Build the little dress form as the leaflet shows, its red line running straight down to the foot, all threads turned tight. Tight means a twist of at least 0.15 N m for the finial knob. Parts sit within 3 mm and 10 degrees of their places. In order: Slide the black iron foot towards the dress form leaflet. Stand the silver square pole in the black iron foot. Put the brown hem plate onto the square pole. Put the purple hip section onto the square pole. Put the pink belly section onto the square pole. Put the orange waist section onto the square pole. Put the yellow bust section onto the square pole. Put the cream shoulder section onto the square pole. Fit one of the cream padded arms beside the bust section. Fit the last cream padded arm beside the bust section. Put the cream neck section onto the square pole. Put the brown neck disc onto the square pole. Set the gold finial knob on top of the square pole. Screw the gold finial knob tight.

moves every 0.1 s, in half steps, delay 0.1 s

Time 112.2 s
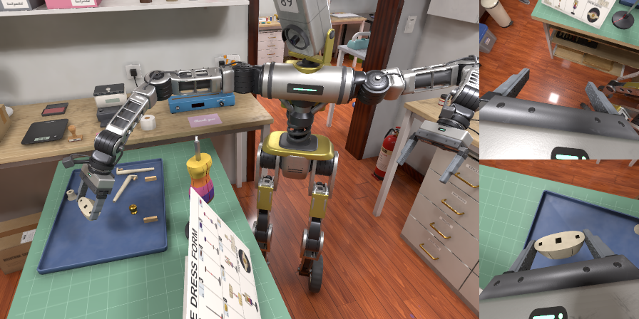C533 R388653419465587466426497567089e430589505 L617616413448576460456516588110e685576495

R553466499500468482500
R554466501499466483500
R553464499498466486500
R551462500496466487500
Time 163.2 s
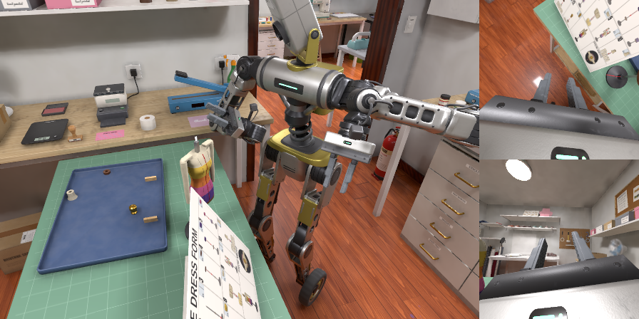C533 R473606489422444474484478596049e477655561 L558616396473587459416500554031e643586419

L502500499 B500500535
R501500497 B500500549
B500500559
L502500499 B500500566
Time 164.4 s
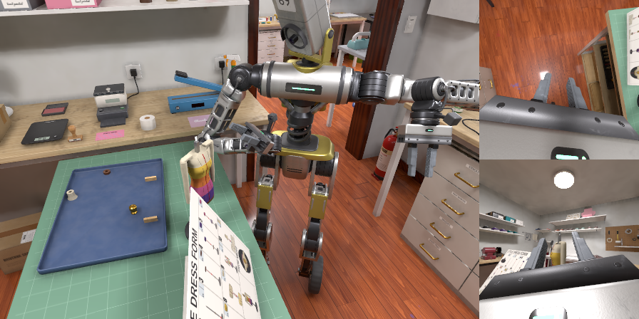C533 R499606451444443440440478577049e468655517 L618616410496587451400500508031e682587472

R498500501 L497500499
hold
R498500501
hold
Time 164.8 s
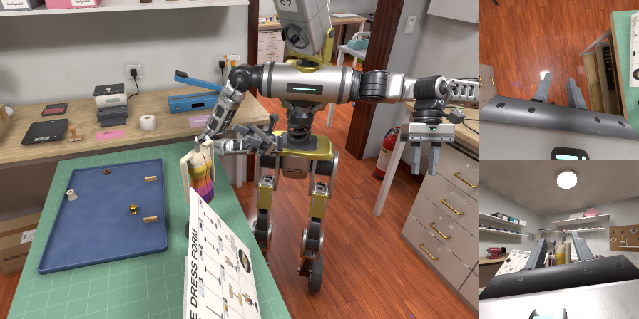C533 R500606450444443439439478576049e468655516 L619616411497587451400500507031e682586473

hold
R495498504495502509500
R490498507491504518500
R485496510488504526500
R484496512486506531500
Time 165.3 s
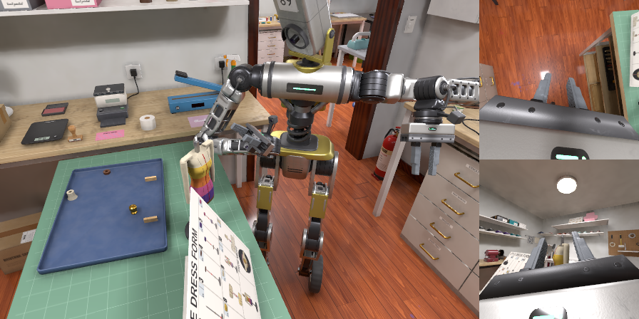C533 R498606451449436443442476578049e463652517 L619616411497587451400500507031e682586473

R483496515484506532500
R483496515482506533500
R480496514483508535500
R480496514483508535500
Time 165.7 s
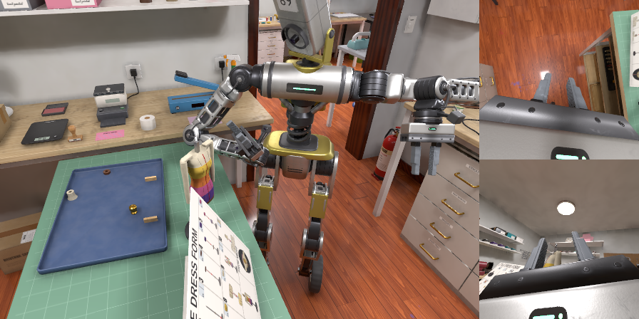C533 R495605454465419453452473584049e452644520 L619616411497587451400500507031e682586473

R483498515483506535500
R485500514485506534500
R482500513485506534500
R482500513483506535500
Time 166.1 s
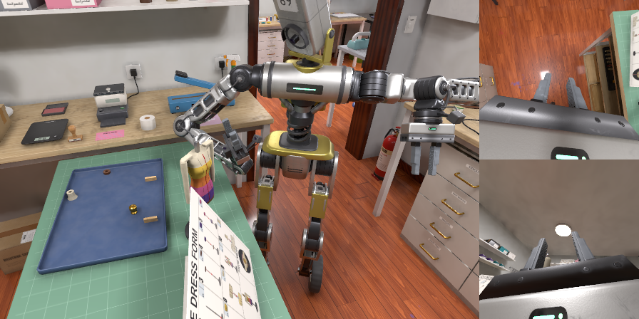C533 R491604457486407465464472589049e445636522 L619616411497587451400500507031e682586473

R482502513483508535500
R482502513486508536500
R481504511486506536500
R481504511485506534500
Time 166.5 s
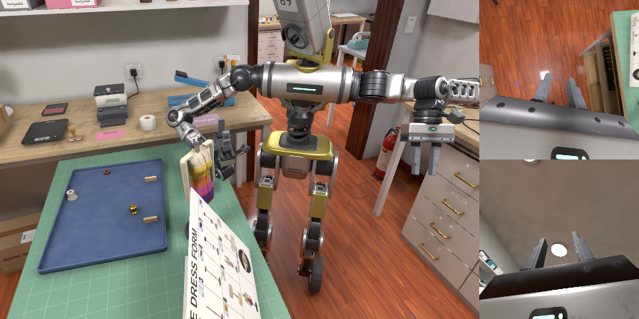C533 R487605460510403476476475594049e439627524 L619616411497587451400500507031e682586473

R481506511485506534500
R479506512486506536500
R478508510489506536500
R478510510488506535500
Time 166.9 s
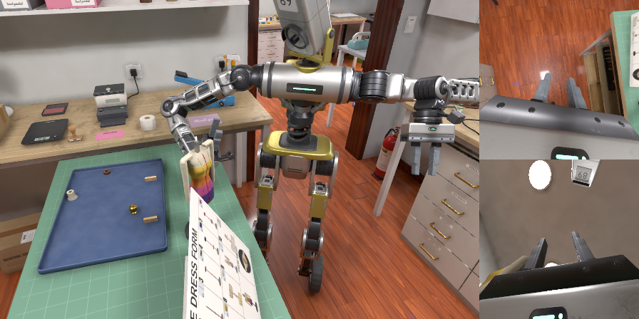C533 R483606462532406485485479597049e436621525 L619616411497587451400500507031e682586473

R476510509488506535500
R475512508489506536500
R473512508489506536500
R473514508489506536500
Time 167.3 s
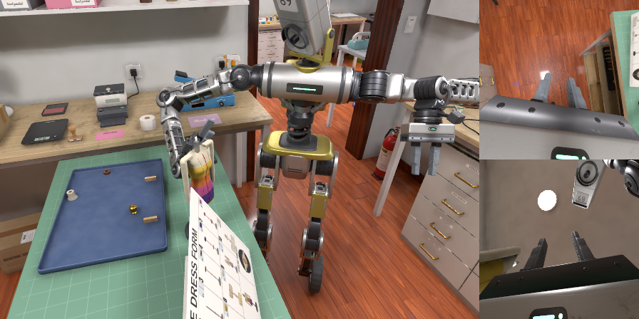C533 R478608464555417491494485599049e433613527 L619616411497587451400500507031e682586473

R472514507489506536500
R472516507489506536500
R471516505489506536500
R471516505490506536500
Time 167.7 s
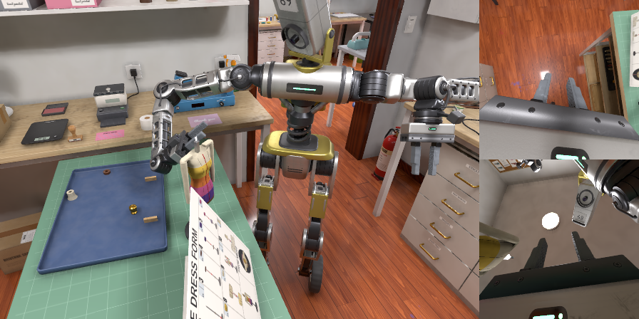C533 R471612466578438494503494600049e431606529 L619616411497587451400500507031e682586473

R469516506490506536500
R469518506491506537500
R467520505491506537500
R466520503491506537500
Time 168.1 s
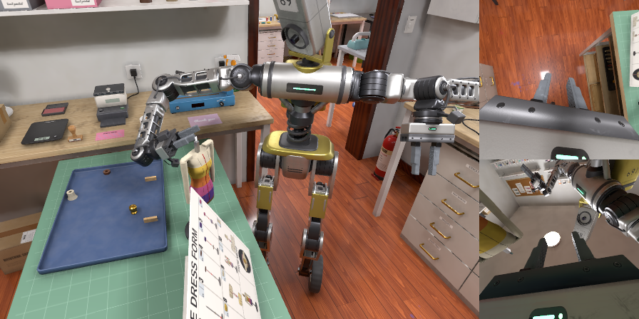C533 R464616467592461494508503600049e430600531 L619616411497587451400500507031e682586473

R464520504491506537500
R463520502491506537500
R461522503491506537500
R461522503491506537500
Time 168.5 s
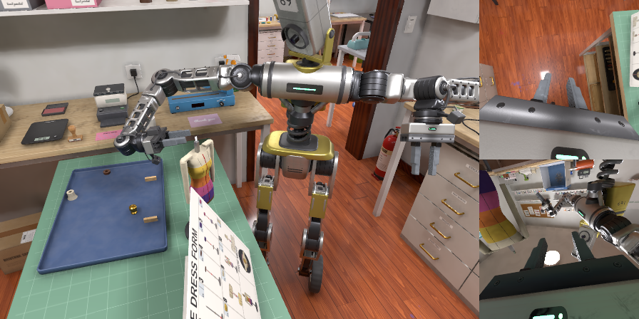C533 R457620468598485492510511599049e430597532 L619616411497587451400500507031e682586473

R461522501491504537500
R459522502493504537500
R456524501493506537500
R456522501491506537500
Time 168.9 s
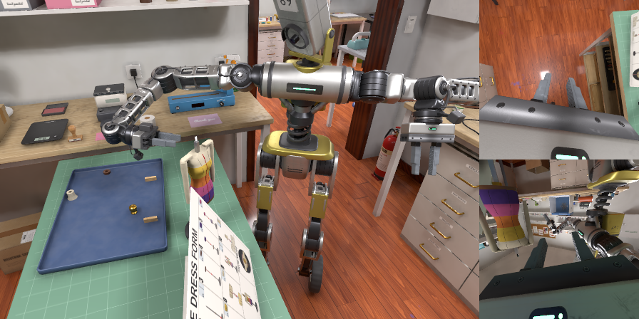C533 R448625468599512488509520598049e430594533 L619616411497587451400500507031e682586473

R456522501491504537500
R453524500494504538500
R453524500494506538500
R452524501494504538500
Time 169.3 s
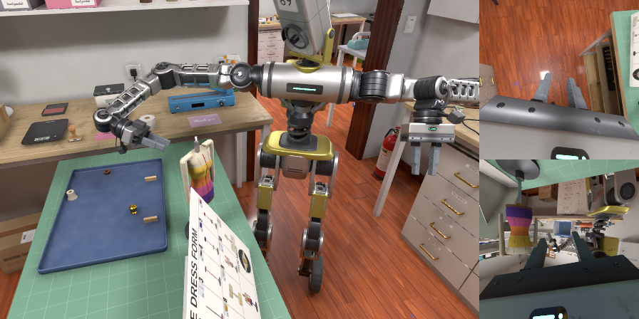C533 R437630469589541483505529596049e430590535 L619616411497587451400500507031e682586473

R449524500494504538500
R448522498494504538500
R449522500494504538500
R447524501494504538500
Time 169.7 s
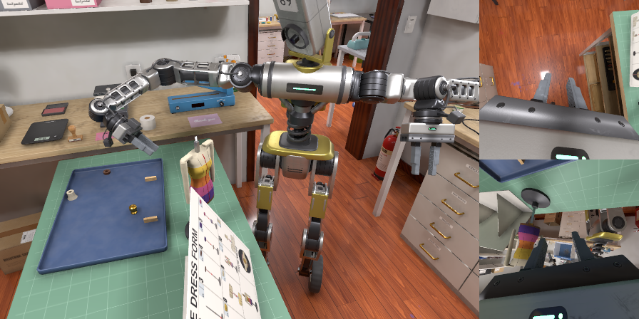C533 R427635469576562478500533594049e430588536 L619616411497587451400500507031e682586473

R445524500494504538500
R444524498494502538500
R441524497497502539500
R439524498497502539500
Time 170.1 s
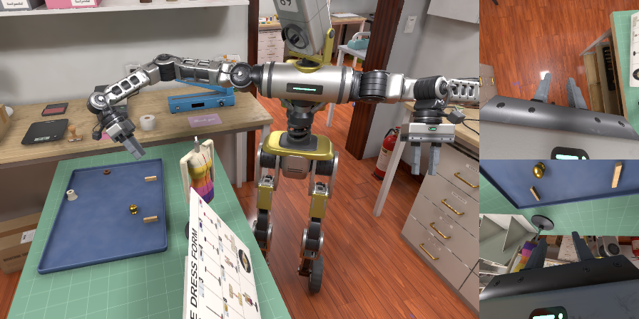C533 R414641468552581473491537592049e431584538 L619616411497587451400500507031e682586473

R437524499497502539500
R436526500498502538500
R435526498498502538500
R434524496498500538500
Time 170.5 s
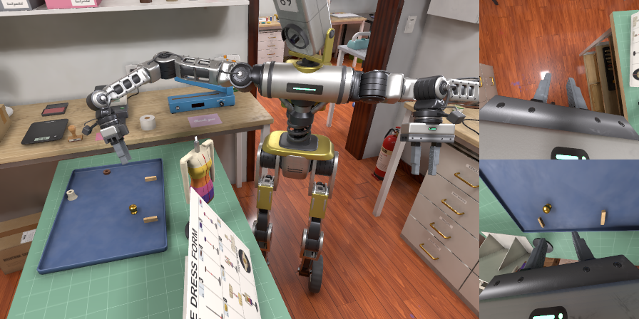C533 R400646468526592471482534592049e431583539 L619616411497587451400500507031e682586473

R432524497498500538500
R432524497498500538500
R433524499499500540500
R432524497501500539500
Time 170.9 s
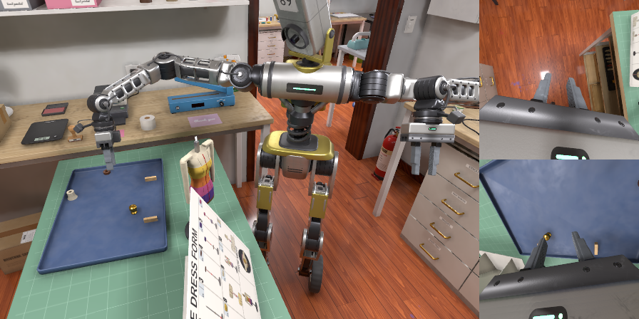C533 R385651467499595470472529592049e431584538 L619616411497587451400500507031e682586473

R430522498501500539500
R429522496501500539500
R429524496501500539500
R429522496501500539500
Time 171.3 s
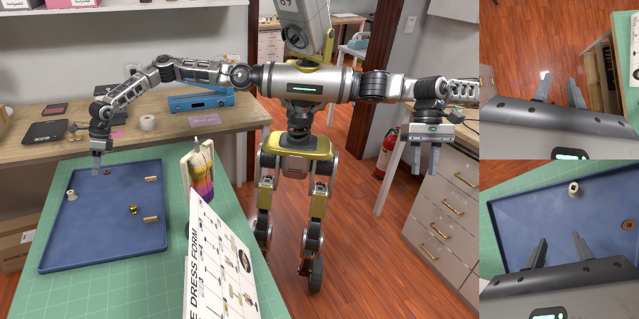C533 R372656467474592470465520592049e430586537 L619616411497587451400500507031e682586473

R430522498501500539500
R430522498501500539500
R435520498501500535500
R443518496501500530500
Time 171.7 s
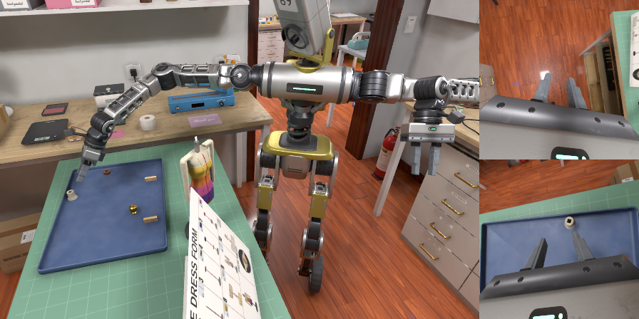C533 R355661466446579471460507592049e430596533 L619616411497587451400500507031e682586473

R459512497502500523500
R477508498502500514500
R488502499
hold
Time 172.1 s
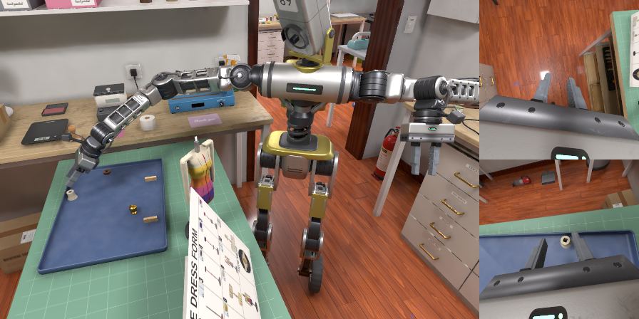C533 R347664465436571472459500591049e430601530 L619616411497587451400500507031e682586473

hold
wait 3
R499500503
hold
hold
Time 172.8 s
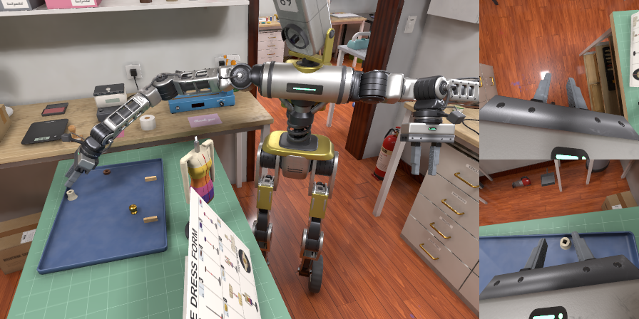C533 R347663465435571472460500591049e430601530 L619616411497587451400500507031e682586473

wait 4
R494522501498502501500e502506490
R488544503498504501500
R485554501498506501500
R486554502
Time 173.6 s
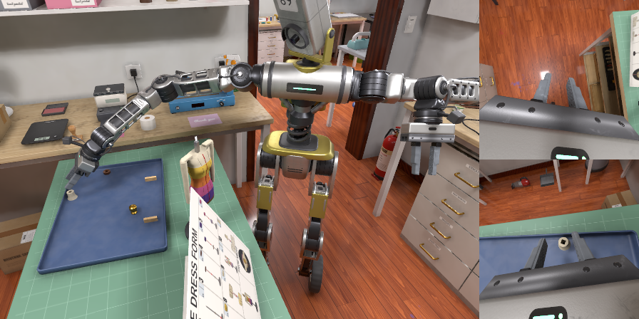C533 R345669466435571472461500592049e430605526 L619616411497587451400500507031e682586473

R488544499500502500500
R493530499500502500500
R496516497
hold
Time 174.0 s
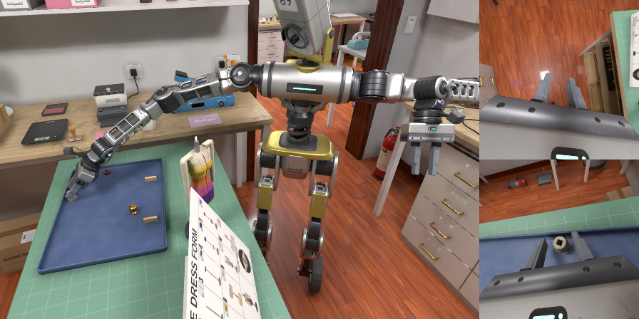C533 R343678466434570474463501593049e432611521 L619616411497587451400500507031e682586473

R498500501
hold
R500500500500500500471
hold
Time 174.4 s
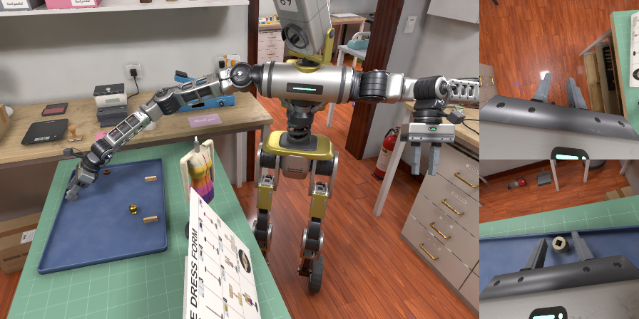C533 R343678466434570474463501593049e432611520 L619616411497587451400500507031e682586473

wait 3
R500500500500500500496
hold
hold
R500476500
R503448501
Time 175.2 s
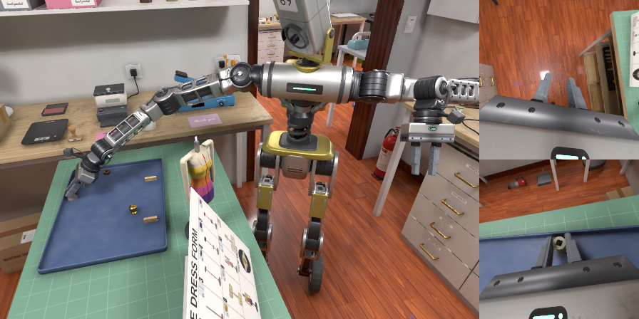C533 R343678466434570474463501593023e432610521 L619616411497587451400500507031e682586473

R514424498500496500500
R531416492500492500500
R556420487500486500500
R579432480500480500500
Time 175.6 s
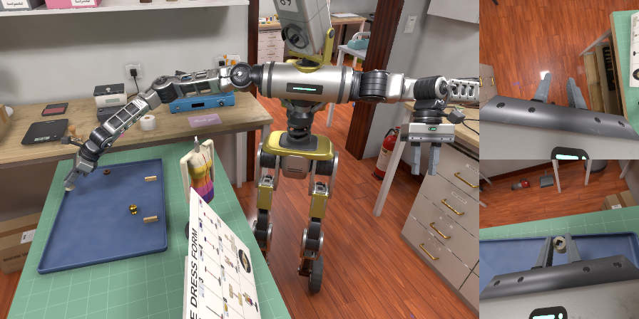C533 R346664465434570472461500592023e430601529 L619616411497587451400500507031e682586473

R593442478500476500500
R597446476499474498500
R597446476501474497500
R598446478501474497500
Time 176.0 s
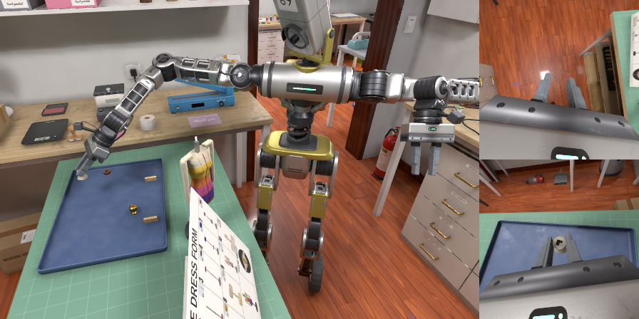C533 R365650461440570461446500584023e431583539 L619616411497587451400500506031e682586473

R597444476499474498500
R597444476499474498500
R597444476500474500500
R597444476500474500500
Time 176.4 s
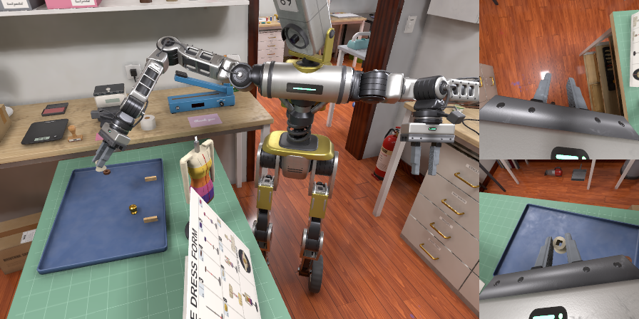C533 R386638456448570451431500573023e435570546 L619616411497587451400500506031e682586473

R597444476499474498500
R597444476499474498500
R597442476498474501500
R596444478500474500500
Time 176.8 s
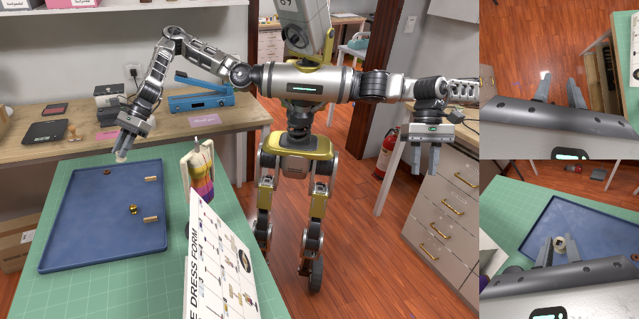C533 R407625451459570442419500558023e440563550 L619616411497587451400500506031e682586473

R596444478499474498500
R596444478499474498500
R598444478499474498500
R598444478500476500500
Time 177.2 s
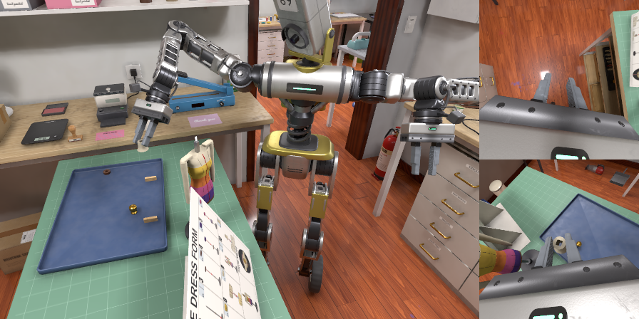C533 R431611446472570434408501540023e443559553 L619616411497587451400500506031e682586473

R596444478500476500500
R596444478499474498500
R596444478499474498500
R596446478500474500500e492486464
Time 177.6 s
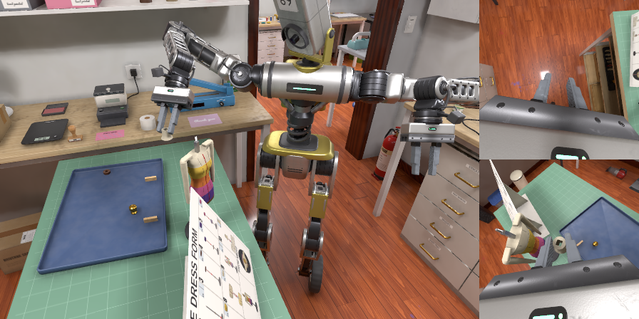C533 R449600442483570431403501524023e441560550 L619616411497587451400500506031e682586473

R586450481500478500500
R575456484499480498500
R554466488497486499500
R533478491497490499500
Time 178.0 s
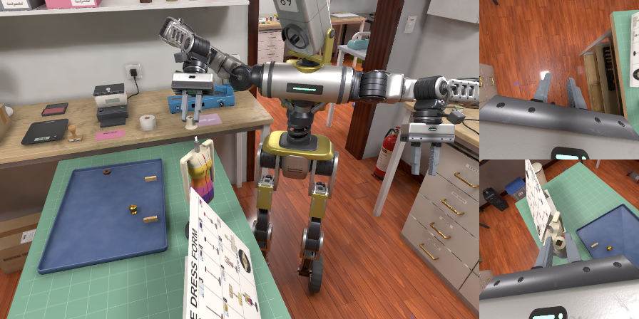C533 R468590438495570429400501508023e441554543 L619616411497587451400500506031e682586473

R516490497
hold
R500500500
hold
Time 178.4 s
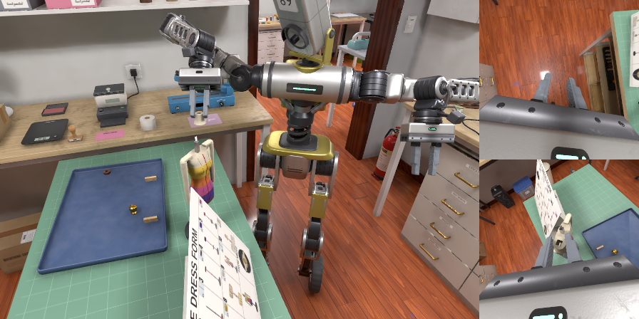C533 R473587437498570428400501503023e442552542 L619616411497587451400500507031e682586473

hold
hold
R495500476
R493500452
R494502441
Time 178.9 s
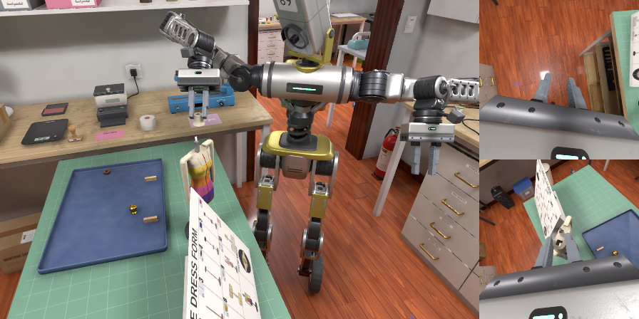C533 R472587434498570428400501504023e442550540 L619616411497587451400500507031e682586473

R494502445500498500500
R496508464
R499516483
R498522496
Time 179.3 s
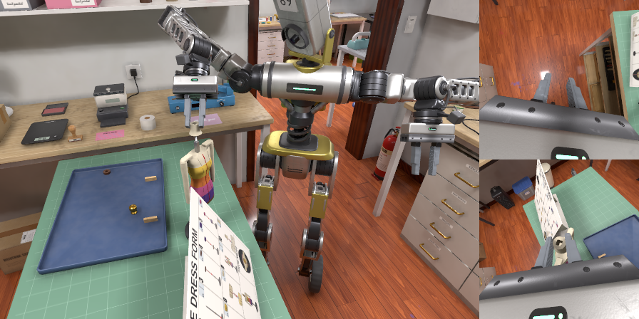C533 R471589424499570429400501503023e445544530 L619616411497587451400500506031e682586473

R500524500
R500524500
R500524500
R501534502
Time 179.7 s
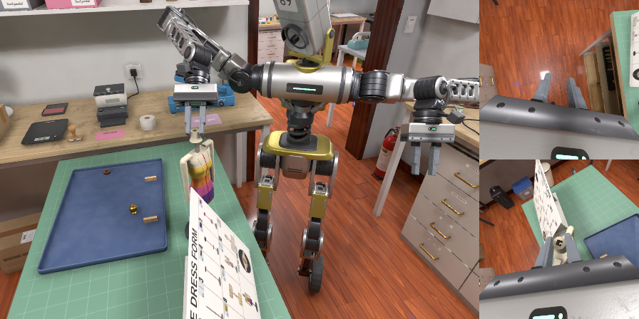C533 R471594424499570429400501503023e444545529 L619616411497587451400500507031e682586473

R503542501
R502536499
R502526499
R500514500
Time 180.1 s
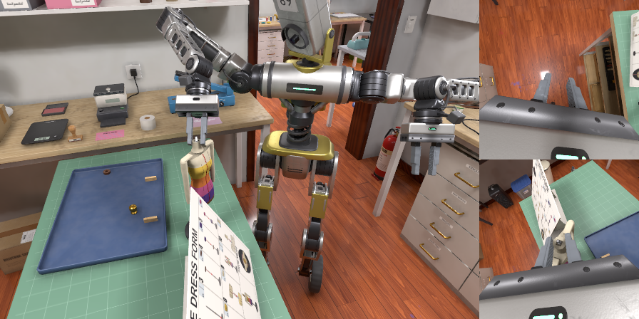C533 R471602424499570428400501503023e444545527 L619616411497587451400500507031e682586473

hold
hold
hold
R500500500500500500514
hold
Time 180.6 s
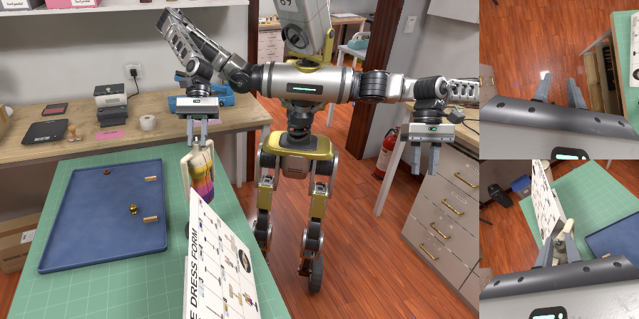C533 R471602424499570429400501503024e444545527 L619616411497587451400500507031e682586473

hold
hold
hold
hold
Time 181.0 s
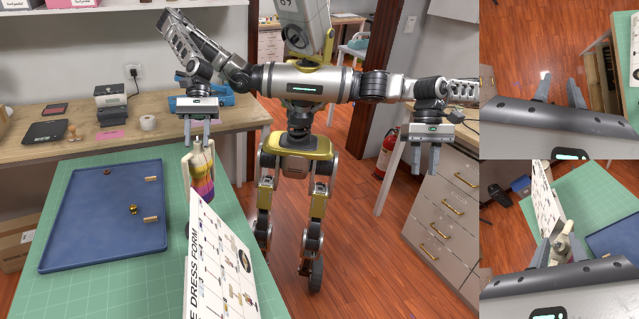C533 R471602424499570428400501503037e444545527 L619616411497587451400500507031e682586473

hold
hold
R499500498
hold
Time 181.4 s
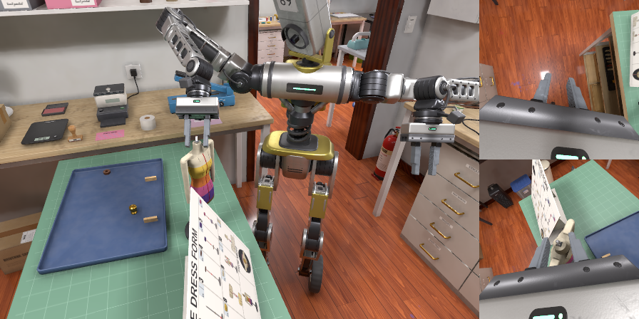C533 R471602424499570428400501503037e444545527 L619616411497587451400500507031e682586473

hold
hold
hold
R501480517
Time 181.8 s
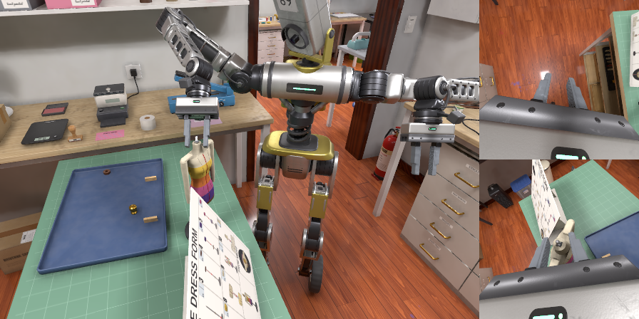C533 R471602424499570428400501503037e444545527 L619616411497587451400500507031e682586473

R501460539
R496450566
R484458578502502499500
R452494563504502500500
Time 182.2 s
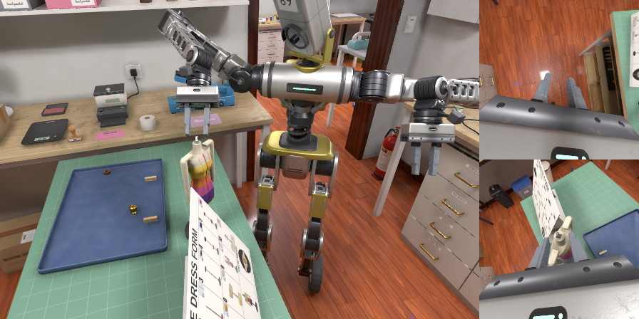C533 R471595432499570428400501503037e442549537 L619616411497587451400500507031e682586473

R421534540507502501500e480574552
R406556525509502500500e495548545
R404560526509504500500
R404558530509504500500
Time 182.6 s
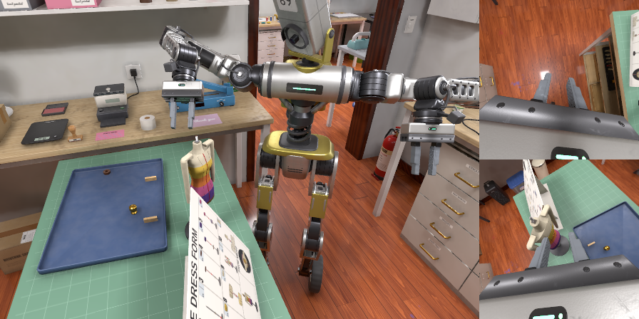C533 R454601443498573432400501504037e439564551 L619616411497587451400500507031e682586473

R405558532509504500500
R405558534509504500500
R407558538509504500500
R411558540509504500500
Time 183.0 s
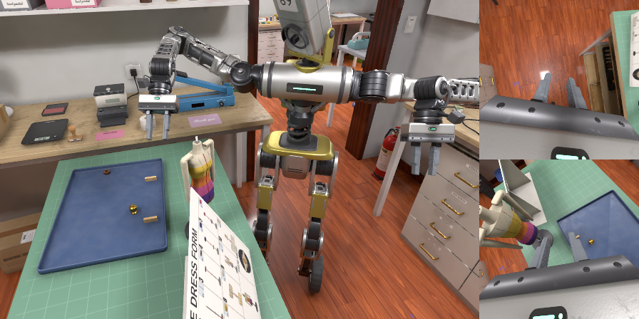C533 R434614450497577436400501507037e442565557 L619616411497587451400500507031e682586473

R412558544509504500503
R413558546509504500500
R417558549509504500500
R419558552509502500500
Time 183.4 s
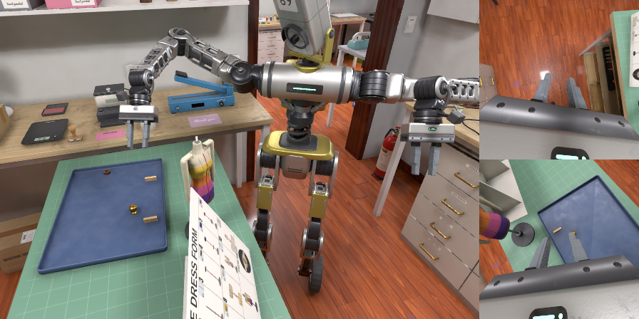C533 R415626459496581441400502510037e441568558 L619616411497587451400500507031e682586473

R419558554507502501500
R421558558507504501500
R423558561509504500500
R426558564509502500500
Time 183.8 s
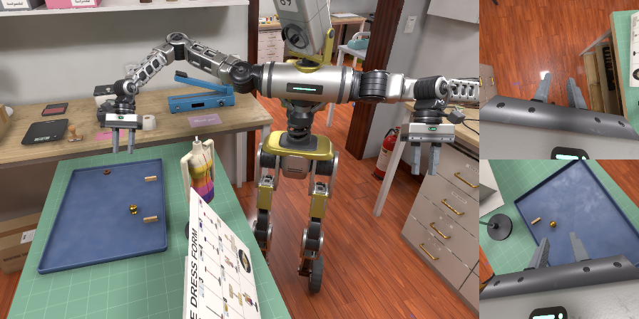C533 R399637470495584445401501512040e440571558 L619616411497587451400500507031e682586473

R426558564509504500500
R430558567509504500500
R432556570509504500500
R433556574509502500500
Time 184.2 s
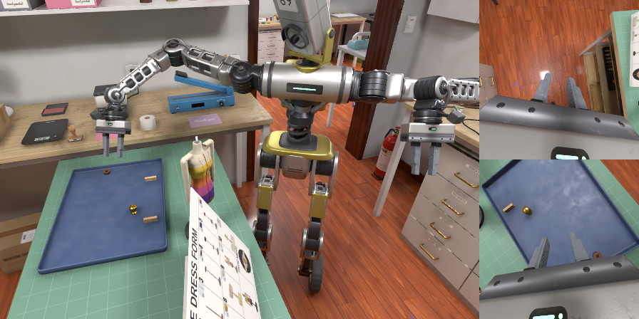C533 R381652486494587452401501514040e437578554 L619616411497587451400500507031e682586473

R437556572507502501500
R444550569507504501500
R451542561507504501500
R464530546
